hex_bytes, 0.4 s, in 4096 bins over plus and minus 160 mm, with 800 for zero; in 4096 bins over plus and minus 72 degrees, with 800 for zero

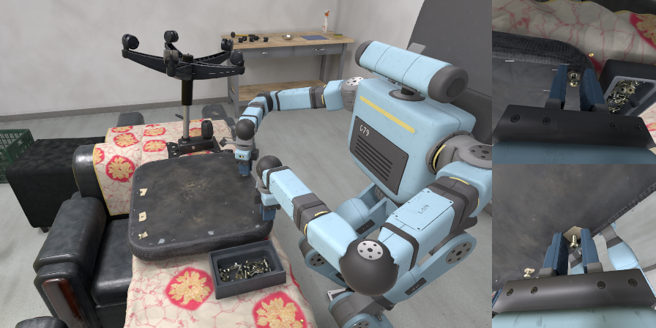R -4 660 1001, 0 100 0, 33 0 94, 21. L 67 666 753, 0 100 0, 23 0 -97, 21. Camera 753, 0 54 84, 100 0 0

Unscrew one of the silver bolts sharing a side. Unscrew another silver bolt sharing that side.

8008057FC8067FADA8C658037FE8017FF7FAD9BC67
